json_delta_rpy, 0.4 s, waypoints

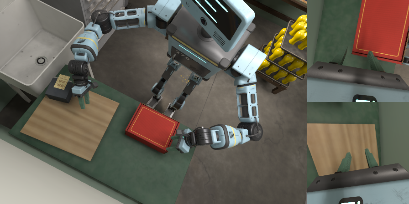R 648 -323 155, 44 41 -80, 80 22 56, 42. L 556 172 168, 29 -41 -87, -96 -13 -26, 62. Base. Camera 832 46 1137, -39 -8 -92, -55 82 17

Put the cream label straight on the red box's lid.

{"right": {"position": {"x": -49.0, "y": -141.5, "z": 6.5}, "rotation": {"roll": -0.6, "pitch": -1.7, "yaw": 4.1}}, "left": {"position": {"x": 1.7, "y": 2.2, "z": 0.0}, "rotation": {"roll": 0.1, "pitch": -0.1, "yaw": 0.1}}, "base": {"forward": 0.0, "left": -0.1, "turn_left": 0.0}}
